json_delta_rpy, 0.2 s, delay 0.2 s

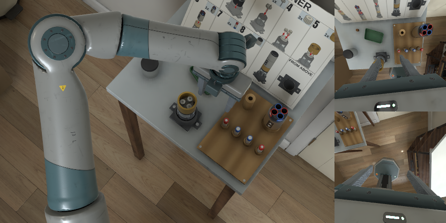R 399 -21 330, 0 0 -100, 0 -100 0, 128. L 517 433 152, 0 1 -100, 43 -90 -1, 70. Camera 202 125 1253, 16 29 -94, 87 -50 -1

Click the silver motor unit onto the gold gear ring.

{"left": {"position": {"x": 35.4, "y": -26.0, "z": -6.1}}}
